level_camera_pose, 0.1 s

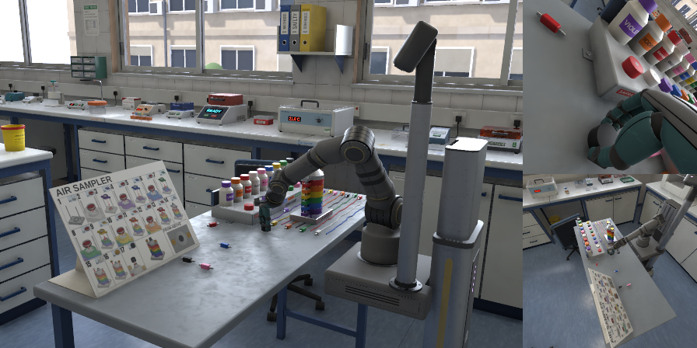R 23 593 1654, 0 100 0, -31 0 95, 28, tips 13 17 105, 18 57 105, 3 58 105. Base. Camera 606, 0 24 97, 100 -1 0
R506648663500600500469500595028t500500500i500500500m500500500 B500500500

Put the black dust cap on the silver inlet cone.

R506648663500600500469500595012t502520495i499489496m500495497
